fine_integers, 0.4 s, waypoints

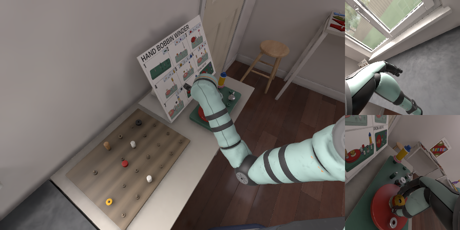R 188 -581 61, 0 1 -100, -84 -54 -1, 25, tips 13 20 105, 20 58 105, 5 58 106. L 537 158 319, 0 0 -100, -100 0 0, 81, tips 13 10 103, 18 -89 104, 3 -90 105. Base. Camera 402 -136 612, -7 -60 -79, -100 8 3
18756,-58102,6078,-27518,15009,-12,2527,1263,2029,10487,1990,5788,10526,526,5844,10556,53739,15847,31860,-22221,22207,57,8060,1275,1032,10332,1780,-8903,10426,344,-8951,10525,0,0,0

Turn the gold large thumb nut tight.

18746,-58142,6089,-28063,14207,51,2307,1262,2123,10450,1960,5651,10496,526,5752,10525,53768,15870,31833,-22225,22213,59,8060,1275,1032,10332,1780,-8903,10426,344,-8951,10525,-3,6,1
